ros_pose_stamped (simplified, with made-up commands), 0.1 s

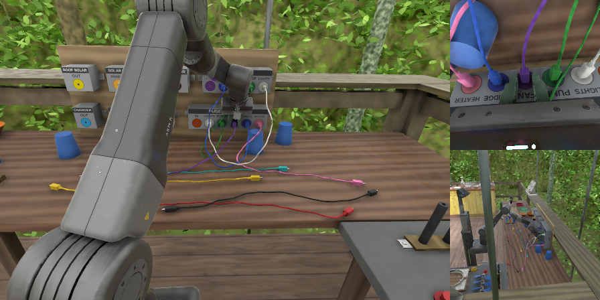R 752 -259 110, 53 -1 -85, 3 100 1, 24. Base. Camera -136 -151 443, 89 -7 -46, -7 -100 2
pose: {position: {x: 0.7521, y: -0.2587, z: 0.1100}, orientation: {x: 0.014, y: 0.961, z: -0.001, w: 0.277}}
gripper: {position: 0.0243}
base: {forward: 0.0000, left: 0.0000, turn_left: 0.000}

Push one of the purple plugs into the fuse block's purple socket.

pose: {position: {x: 0.7506, y: -0.2586, z: 0.1114}, orientation: {x: 0.014, y: 0.960, z: -0.002, w: 0.278}}
base: {forward: -0.0002, left: 0.0000, turn_left: 0.000}
